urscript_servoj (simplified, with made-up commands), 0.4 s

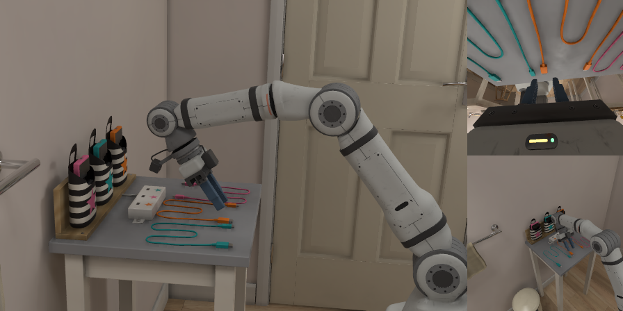R joints -6 33 72 -4 110 -7, 548 40 901, -56 -13 -82, 22 -97 0, 31. Torso joints 252. Base. Camera 48 1290 1409, 34 -90 -28, -93 -36 3
servoj([-0.1106, 0.5696, 1.2497, -0.0680, 1.9240, -0.1176])
rq_move(184)
set_torso([0.252])
set_base([0.000, 0.000, 0.0000])

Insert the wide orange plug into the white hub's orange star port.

servoj([-0.1120, 0.5790, 1.2517, -0.0678, 1.9239, -0.1152])
rq_move(200)
set_base([0.000, 0.000, -0.0001])
